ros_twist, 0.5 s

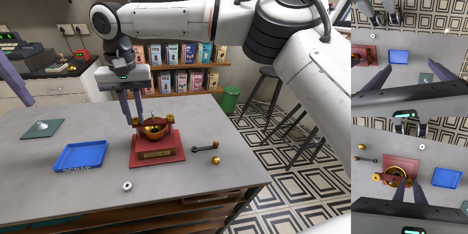R 511 -26 154, 0 0 -100, 18 98 0, 25. L 530 270 264, 0 0 -100, 0 100 0, 128. Base. Camera 151 -30 434, 73 -27 -63, -35 -94 0

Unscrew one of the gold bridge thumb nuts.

right_twist: {linear: {x: -0.001, y: -0.001, z: 0.000}, angular: {x: 0.00, y: 0.00, z: 2.21}}
right_gripper: {position: 0.000}
left_twist: {linear: {x: 0.000, y: 0.000, z: 0.000}, angular: {x: 0.00, y: 0.00, z: 0.00}}
left_gripper: {position: 0.128}
cmd_vel: {linear: {x: 0.000, y: 0.000}, angular: {z: 0.000}}
